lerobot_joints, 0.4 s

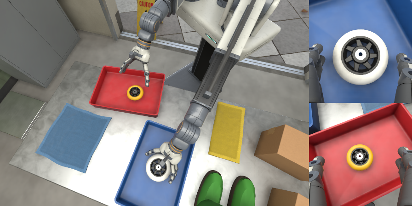R joints -24 88 12 -2 -48 91, 587 67 134, 59 24 -77, 40 -92 2, 126, tips 0 -76 146, 12 74 147, -12 74 147. L joints 27 80 173 11 -44 69, 717 466 40, 59 14 -79, 20 -98 -2, 126, tips 0 75 146, 12 -74 147, -12 -74 147. Torso joints 692. Camera 708 461 738, -19 -34 -92, -83 56 -4
{"right_j1.pos": -24.4, "right_j2.pos": 87.6, "right_j3.pos": 11.9, "right_j4.pos": -2.0, "right_j5.pos": -48.3, "right_j6.pos": 91.3, "right_grip.pos": 100, "right_thumb_x.pos": 0.0, "right_thumb_y.pos": -75.7, "right_thumb_z.pos": 145.7, "right_index_x.pos": 11.5, "right_index_y.pos": 73.8, "right_index_z.pos": 146.6, "right_middle_x.pos": -11.5, "right_middle_y.pos": 73.8, "right_middle_z.pos": 146.7, "left_j1.pos": 26.5, "left_j2.pos": 79.7, "left_j3.pos": 172.8, "left_j4.pos": 11.3, "left_j5.pos": -43.5, "left_j6.pos": 69.1, "left_grip.pos": 100, "left_thumb_x.pos": 0.0, "left_thumb_y.pos": 75.3, "left_thumb_z.pos": 145.7, "left_index_x.pos": 11.5, "left_index_y.pos": -74.0, "left_index_z.pos": 146.7, "left_middle_x.pos": -11.5, "left_middle_y.pos": -74.1, "left_middle_z.pos": 146.8, "t1.pos": 691.8}

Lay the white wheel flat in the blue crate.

{"right_j1.pos": -24.4, "right_j2.pos": 87.6, "right_j3.pos": 12.0, "right_j4.pos": -2.0, "right_j5.pos": -48.3, "right_j6.pos": 91.3, "right_grip.pos": 100, "right_thumb_x.pos": 0.0, "right_thumb_y.pos": -76.3, "right_thumb_z.pos": 145.4, "right_index_x.pos": 11.5, "right_index_y.pos": 74.2, "right_index_z.pos": 146.4, "right_middle_x.pos": -11.5, "right_middle_y.pos": 73.7, "right_middle_z.pos": 146.8, "left_j1.pos": 26.6, "left_j2.pos": 85.8, "left_j3.pos": 128.9, "left_j4.pos": 10.3, "left_j5.pos": -49.6, "left_j6.pos": 70.6, "left_grip.pos": 100, "left_thumb_x.pos": 0.0, "left_thumb_y.pos": 75.2, "left_thumb_z.pos": 145.8, "left_index_x.pos": 11.5, "left_index_y.pos": -73.4, "left_index_z.pos": 146.8, "left_middle_x.pos": -11.5, "left_middle_y.pos": -74.1, "left_middle_z.pos": 146.9, "t1.pos": 691.8}
